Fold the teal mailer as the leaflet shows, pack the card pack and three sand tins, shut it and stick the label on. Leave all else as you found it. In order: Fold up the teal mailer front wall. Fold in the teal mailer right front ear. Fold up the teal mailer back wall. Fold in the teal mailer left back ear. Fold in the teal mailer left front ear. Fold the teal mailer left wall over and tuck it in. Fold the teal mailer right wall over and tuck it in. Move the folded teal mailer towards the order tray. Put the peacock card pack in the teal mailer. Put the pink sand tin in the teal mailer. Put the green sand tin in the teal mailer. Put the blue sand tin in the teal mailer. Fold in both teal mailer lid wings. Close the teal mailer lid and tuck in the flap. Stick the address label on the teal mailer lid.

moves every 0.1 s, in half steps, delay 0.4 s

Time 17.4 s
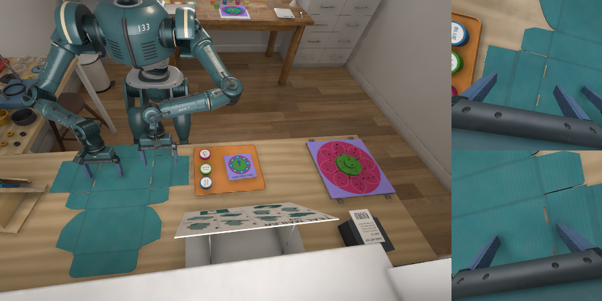C554 R386689354503594466400500492101e320643413 L443681361504594466401500489110e507625409

R477484590517500502460e464490524 L450528481
R477482590516500501460e464486524 L458522483
R475482592514500502460 L476514491
R477482584514500502460 L491506498
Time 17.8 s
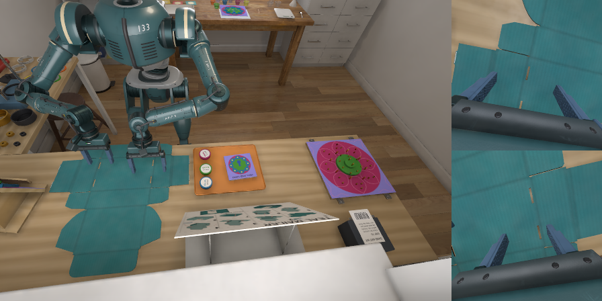C554 R380683369502597475400500492065e312642418 L431687356504594466400500490110e495627404

R485488554510500501466
R494496521
L500500500501500501500
R500500500501500501500
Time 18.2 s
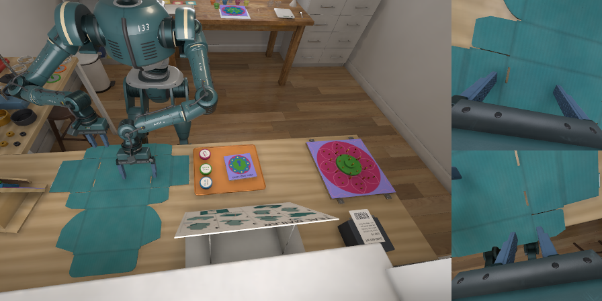C554 R375679388501599485400500491029e305639423 L424691353504594466400501490110e489629403

hold
hold
L500502500
L499514501
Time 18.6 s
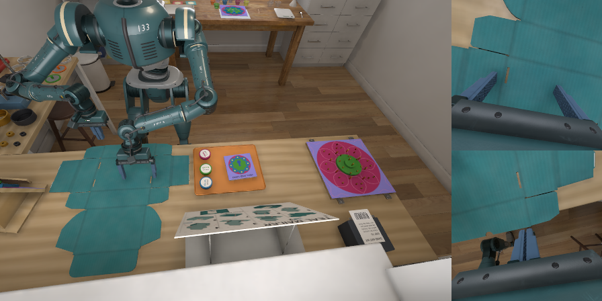C554 R374678392501599488400500491000e304639424 L424691353503594466400500490110e489629403

L500524503499502499500
L499524504
L500518503
L500522503
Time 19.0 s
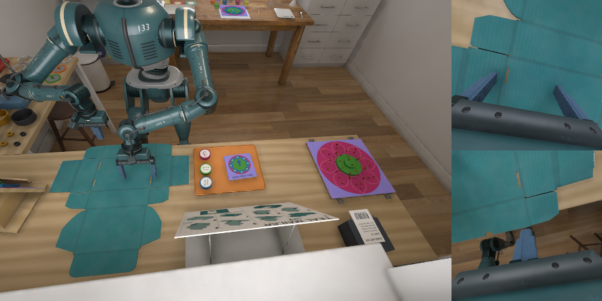C554 R374678392500599488400499491000e304639424 L424692353503594466400500490110e489629403

L500524503
L500526503
hold
hold
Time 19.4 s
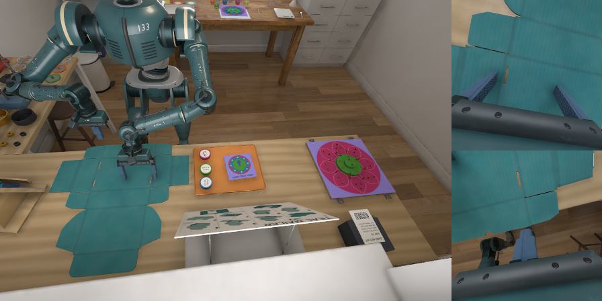C554 R374678393500599488400499491000e304639424 L424694353504593465400501491110e488630404

R525518517504500498500 L500528503
R548536536507500498500
R550554535
R536564520503500500500
R526570507
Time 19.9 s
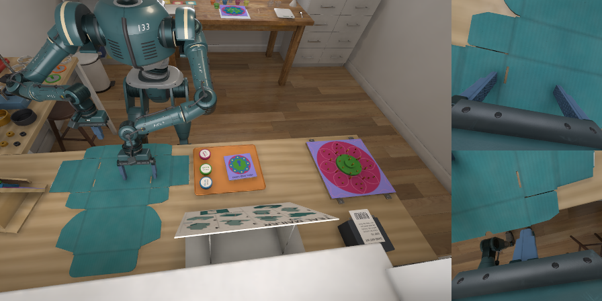C554 R376679394501599489400500491000e306640423 L424694353504593464400501491110e488631404

R520564499
R511540488
R505514477
R502498474
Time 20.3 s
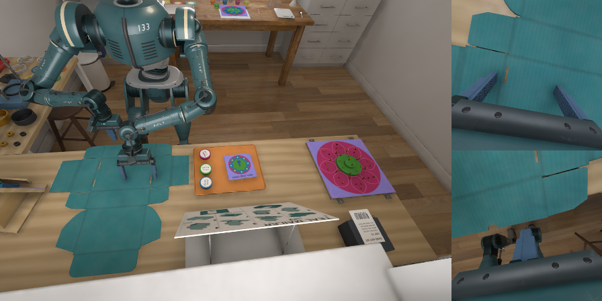C554 R384692399501600491400500491000e312648424 L424694353504593464400501491110e488631404

R502490477
R503474476499500499500
R505460474497500494500 L500530503
R509448467494500489500
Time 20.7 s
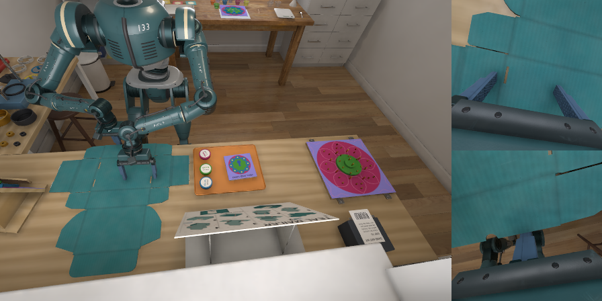C554 R386697397501600492400500491000e314650424 L424694353504593464400501491110e488631404

R510442457491500483500
R512442443488500478500
R511450432488502475500
R508462420489504474500e481478497 L499532507
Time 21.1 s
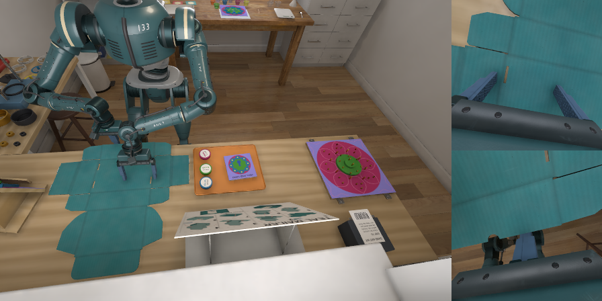C554 R386690394504600492400503491000e314648422 L424694353505593464401501490110e488631404

R505476415492504473500
R502494415495502476500
R502508421498502479500
R503520440498500485500
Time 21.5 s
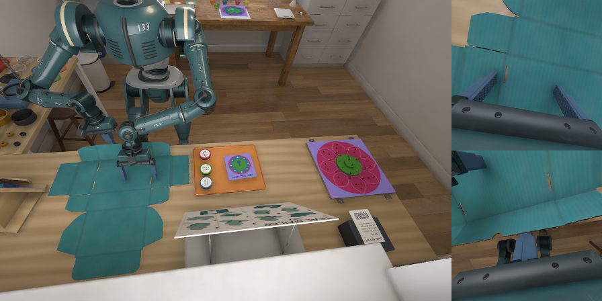C554 R388679382520597484402519491000e310643421 L424694352505593464401501490110e488631403

R503528462500500492500
R500532476
R499538483
R499544486
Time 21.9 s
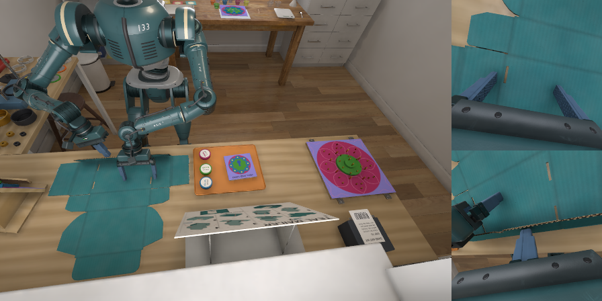C554 R389680368534592483406533491000e310643421 L424694352505593464401501490110e488631403

R500552489
R498552490 L499534507
R498550493
R498546496506502503500
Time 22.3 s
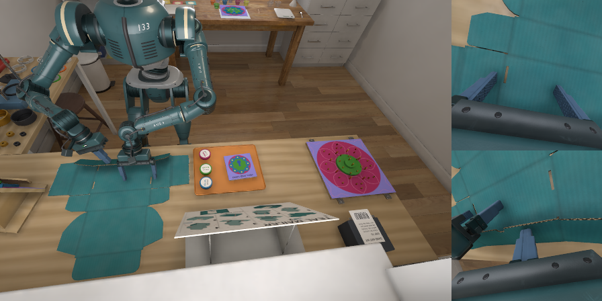C554 R389683365536591482407535490000e312644421 L424694352505593463401501490110e488631404

R497544497
hold
hold
hold
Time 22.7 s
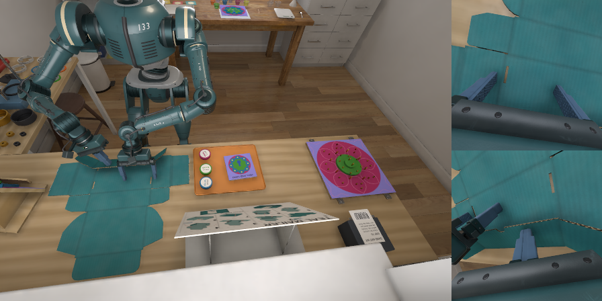C554 R389685364537591480407535490000e312645422 L424694352505593463401501490110e488631404

R497522506
R496502510
R497480519
R496460534505500507500 L499532507
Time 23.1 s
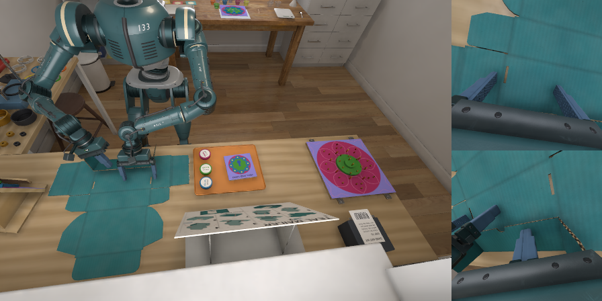C554 R389687363537591480407535490000e312646422 L424694352505593463401501490110e488631403

R492452550502500513500
R481466564502500518500
R466488575504498520500 L499532507
R443508570503498506500
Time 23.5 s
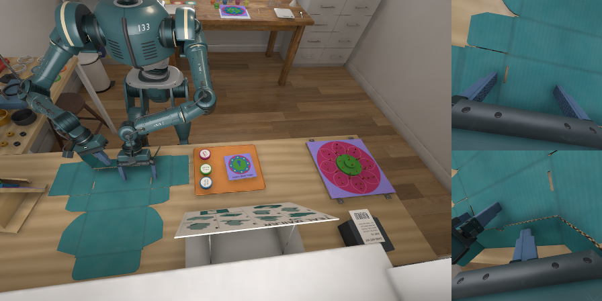C554 R389682366534592482406533491000e311644421 L424694352505593464401501490110e488631403

R429518559502500489500
R416524550502502474500
R418522544503500470500
R447514525502500480500
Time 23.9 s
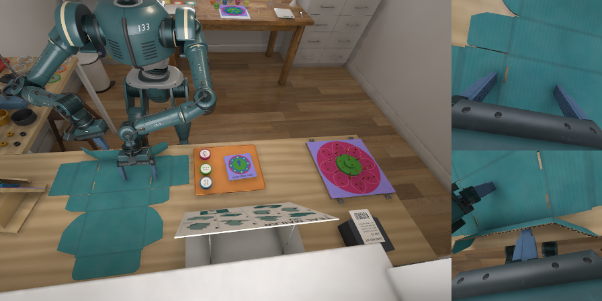C554 R382678381526595482403524491000e304641426 L424694352505593464401501490110e488631403

R480506506
R497502497501500499500
R500502497
hold
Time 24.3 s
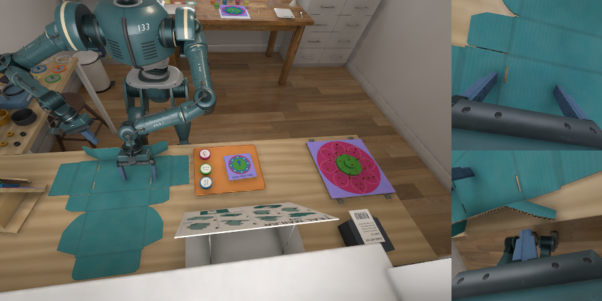C554 R367682390541590483409540491000e286628446 L424694352505593464401501490110e488631404

hold
hold
R500504497
hold
hold
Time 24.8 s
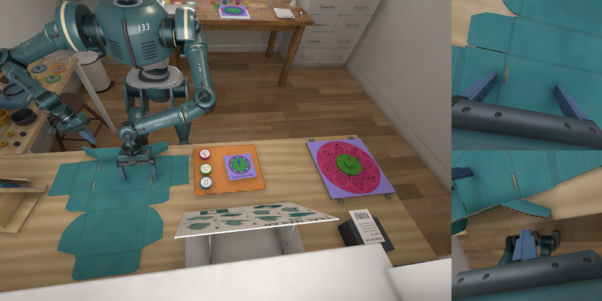C554 R366682389542589483409541492000e286627447 L424694352505593464401501490110e488631404

hold
R486524474500496500500
R472542445500494500500
R467530421503494500500e519520468
R475506409504496501500
R499492404507496501500
R527492408510496501500
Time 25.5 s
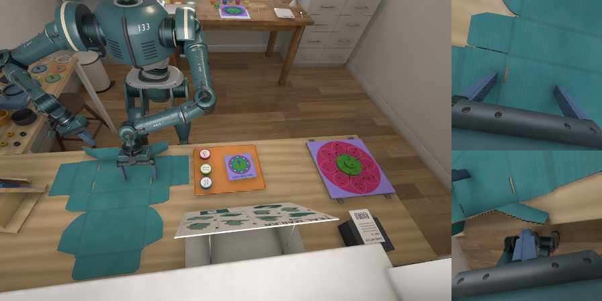C554 R364686384542589484409541489000e287630445 L424694352505593464401501490110e488631404

R556492424513496501500
R579494447514494502500
R590498482513494504500
R588502513513494504500
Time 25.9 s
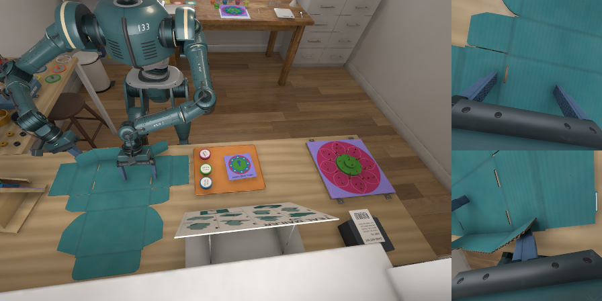C554 R363686366542590490410541489000e296636432 L424694352505593464401501490110e488631404

R572508540510496501500
R550512552506498500500
R532514548
R520510535503500500500
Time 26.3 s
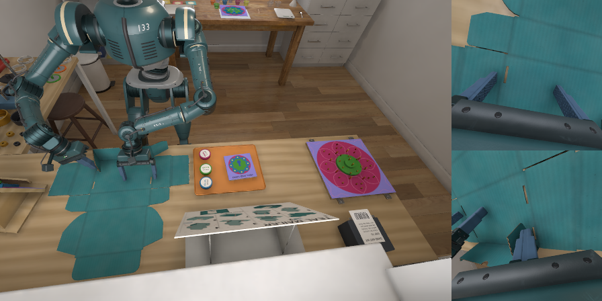C554 R380685361541591501409541489000e311641418 L424694352505593464401501490110e488631403

R509508519
R502506507
R494504495
R488500481 L500530506
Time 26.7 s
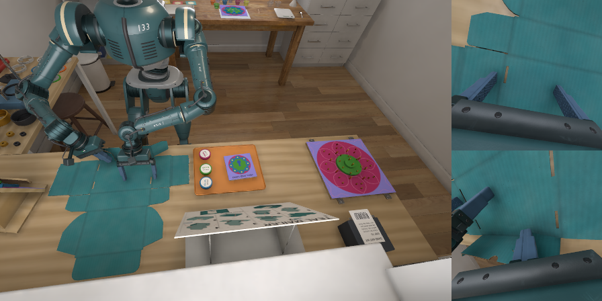C554 R388687370541591504409541489000e312644420 L424694352505593464401501490110e488631404

R476490456499500499500
R462484441496502499500
R445480447492504500500
R435480459489504500500
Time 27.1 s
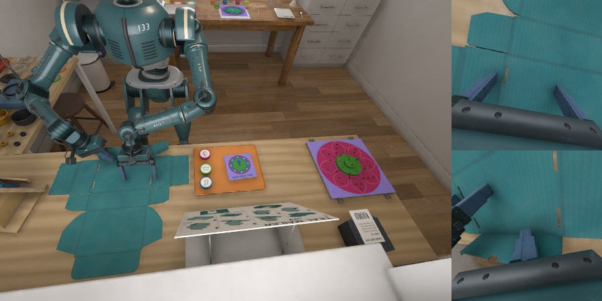C554 R388687369541591505409541489000e312643419 L424694353505593464400501491110e488631404

R430488458482506508500e465474514
R434498450476508514500
R447504440474508517500
R457506428472508518500
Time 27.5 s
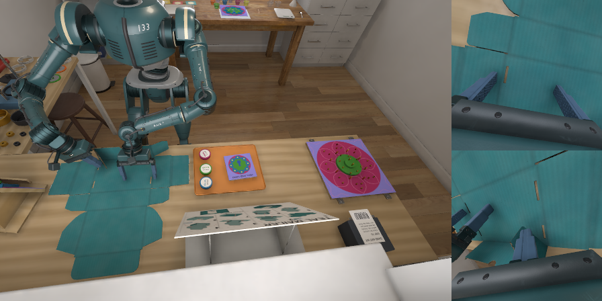C554 R377682359541591498409541489000e309640419 L424694353505593464400501491110e488631404

R471506413472506518500
R485508402474506517500
R496508393475506518500
R501506395477504517500
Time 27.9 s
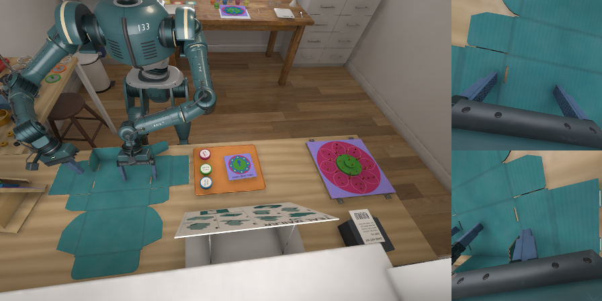C554 R366682347530593479405528488000e306636420 L424694353505593464400501491110e488631404

R501504431485502511500
R502504472
hold
hold
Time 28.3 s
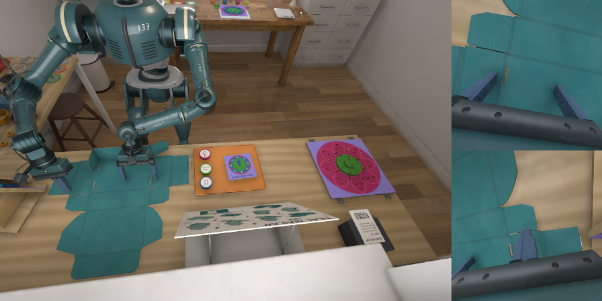C554 R364683326518591462402514488000e315637412 L424694353505593464400501491110e488631404

R497526494499502499540
R494548492
R495550493
R498532496
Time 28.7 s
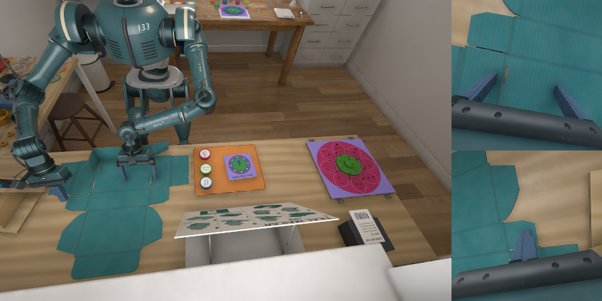C554 R364683323516590460402512488000e317636410 L424694353505593464400501491110e488631404

R500516497
R501510499
hold
L500532506
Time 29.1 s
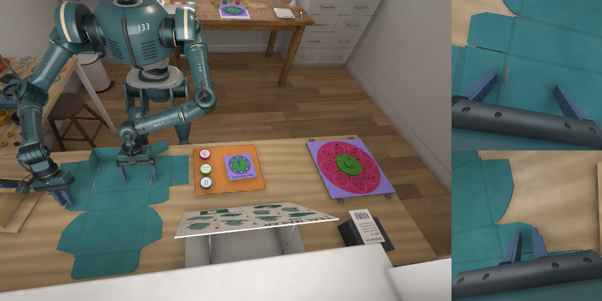C554 R363691322516590459401513488029e319639411 L424694353505593464400501491110e488631404

R496512499
R508508500
R524504500
R526496502
R518484501e498490493
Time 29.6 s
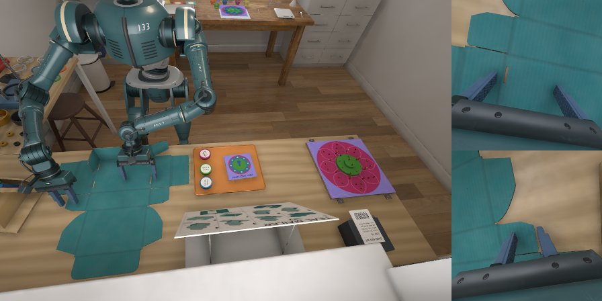C554 R364690322517589458402513488039e319639411 L424694353505593464400501491110e488631404

R521468501
R521464501 L500530506
R500482497
R477506495
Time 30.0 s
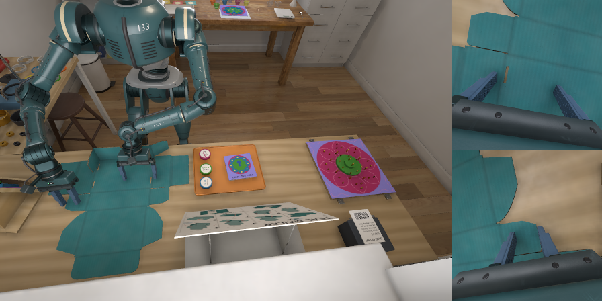C554 R365690322515590458401511489041e320639410 L424694353505593464400501491110e488631404

R474532495 L500530506
R491546498
R520536502
R533512503
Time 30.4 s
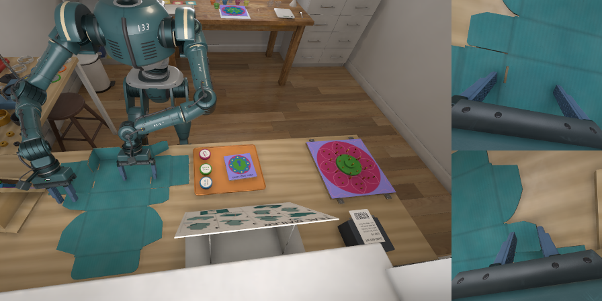C554 R365684322516590459401512488040e318637410 L424694353505593464400501491110e488631404

R531488502
R524468500501500496500
R535446503501498490500
R550440505504498484500
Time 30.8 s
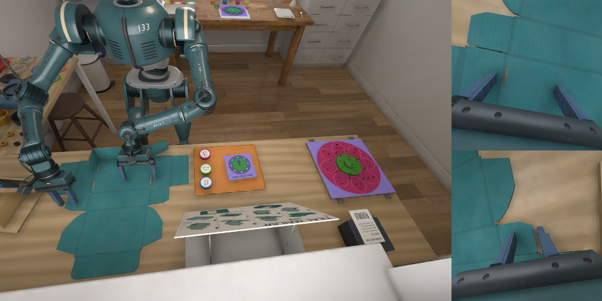C554 R365690322516590459401512489040e320639410 L424694353505593464400501491110e488631404

R571448506508498480500
R588464508513496477500
R591484508517496475500
R589500506519496474500e546502480
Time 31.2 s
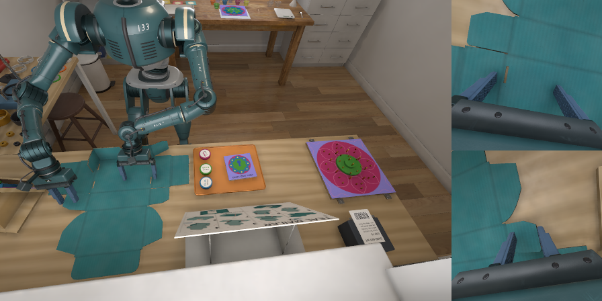C554 R368682322517589458401513489042e319637409 L424694353505593464400501491110e488631404

R581526507516494474500e543510486
R565544506513494477500
R547554505512496481500
R533552503511498485500
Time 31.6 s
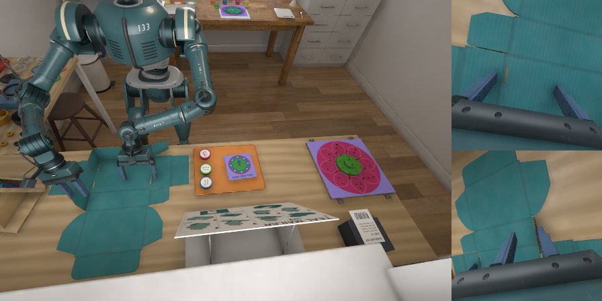C554 R385675324532589468405530489040e328637404 L424694353505593464400501491110e488631404

R516534501
hold
hold
R499504499
